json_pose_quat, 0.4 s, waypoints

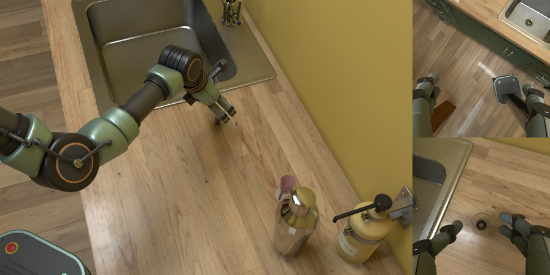R 546 -519 78, 40 -18 -90, -39 -92 0, 58, tips 0 -38 146, 12 37 147, -12 36 147. L 332 325 527, 32 -1 -95, -23 -97 -7, 126, tips 0 75 145, 12 -74 147, -12 -74 147. Camera -120 -820 966, 52 26 -81, 44 -90 0
{"right": {"position": [0.546, -0.519, 0.078], "rotation": [0.047, 0.955, -0.196, 0.219], "gripper": 0.058, "thumb": [0.000, -0.038, 0.146], "index": [0.012, 0.037, 0.147], "middle": [-0.012, 0.036, 0.147]}, "left": {"position": [0.332, 0.325, 0.527], "rotation": [0.015, -0.979, 0.122, -0.162], "gripper": 0.126, "thumb": [0.000, 0.075, 0.145], "index": [0.012, -0.074, 0.147], "middle": [-0.012, -0.074, 0.147]}}

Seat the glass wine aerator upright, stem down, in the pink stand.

{"right": {"position": [0.546, -0.519, 0.079], "rotation": [0.048, 0.955, -0.196, 0.220], "gripper": 0.047, "thumb": [0.000, -0.031, 0.145], "index": [0.012, 0.030, 0.147], "middle": [-0.012, 0.029, 0.146]}, "left": {"position": [0.332, 0.325, 0.526], "rotation": [0.015, -0.979, 0.122, -0.163]}}
